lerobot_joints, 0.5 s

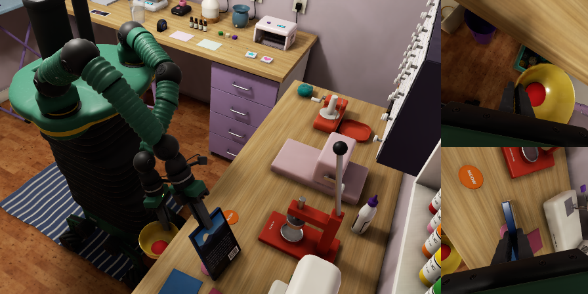R joints 17 47 15 90 137 -14 -53, 693 -280 997, 55 -8 -83, 83 -12 55, 13. L joints -23 88 49 66 82 -47 116, 511 -235 797, 38 -13 -92, 23 -95 23, 7. Torso joints 723. Base. Camera 992 -815 1868, -33 66 -68, 87 49 5
{"right_j1.pos": 17.4, "right_j2.pos": 46.8, "right_j3.pos": 14.8, "right_j4.pos": 89.6, "right_j5.pos": 136.6, "right_j6.pos": -14.1, "right_j7.pos": -52.8, "right_grip.pos": 12, "left_j1.pos": -23.0, "left_j2.pos": 88.3, "left_j3.pos": 49.2, "left_j4.pos": 65.7, "left_j5.pos": 81.9, "left_j6.pos": -46.8, "left_j7.pos": 116.2, "left_grip.pos": 6, "t1.pos": 723.4, "forward.pos": 0.0, "left.pos": 0.0, "turn_left.pos": 0.0}

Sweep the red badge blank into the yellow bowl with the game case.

{"right_j1.pos": 24.5, "right_j2.pos": 36.8, "right_j3.pos": 22.5, "right_j4.pos": 103.8, "right_j5.pos": 142.4, "right_j6.pos": -21.3, "right_j7.pos": -58.3, "right_grip.pos": 0, "left_j1.pos": -22.9, "left_j2.pos": 88.2, "left_j3.pos": 49.1, "left_j4.pos": 66.0, "left_j5.pos": 81.6, "left_j6.pos": -46.5, "left_j7.pos": 116.6, "left_grip.pos": 0, "t1.pos": 724.1, "forward.pos": 0.0, "left.pos": -0.1, "turn_left.pos": 0.0}
